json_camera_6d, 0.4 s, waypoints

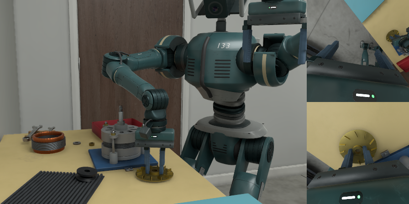R 3 199 988, -1 99 16, -100 -2 9, 29. L 266 -98 742, -1 99 17, -78 -11 61, 110. Base. Camera 381, 1 -99 -17
{"right": {"position": [0.003, 0.199, 0.988], "rotation": [-0.093, 0.161, -0.983, -0.996, -0.025, 0.091], "gripper": 0.029}, "left": {"position": [0.266, -0.098, 0.742], "rotation": [-0.623, 0.126, -0.772, -0.782, -0.109, 0.614], "gripper": 0.110}, "base": [0.000, 0.000, 0.000]}

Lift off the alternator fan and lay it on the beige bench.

{"right": {"position": [0.004, 0.204, 0.988], "rotation": [-0.093, 0.160, -0.983, -0.996, -0.024, 0.091], "gripper": 0.024}, "left": {"position": [0.266, -0.098, 0.743], "rotation": [-0.623, 0.126, -0.772, -0.782, -0.109, 0.614], "gripper": 0.110}, "base": [0.000, 0.000, 0.000]}
